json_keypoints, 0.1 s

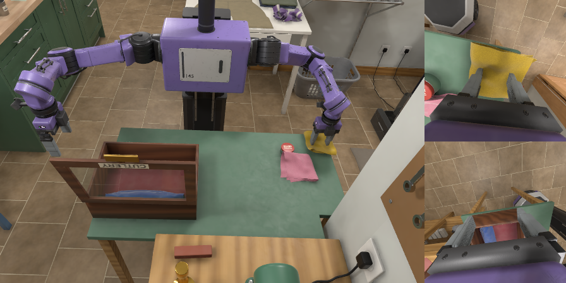R 493 -447 224, 0 0 -100, -100 -1 0, 92. L 268 498 18, 0 0 -100, -1 100 0, 54. Base. Camera 1131 8 931, -68 2 -73, -1 100 4
{"right": {"points": [493.2, -446.3, 344.2, 549.4, -446.0, 224.2, 437.0, -447.2, 224.2]}, "left": {"points": [267.3, 498.0, 138.2, 267.2, 534.8, 18.1, 268.0, 460.5, 18.3]}, "base": [0.0, 0.0, 0.000]}

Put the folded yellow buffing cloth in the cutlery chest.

{"right": {"points": [493.2, -446.3, 344.4, 549.4, -446.1, 224.4, 437.0, -447.2, 224.4]}, "left": {"points": [267.8, 502.4, 137.1, 268.0, 539.2, 17.0, 268.2, 464.9, 17.2]}}
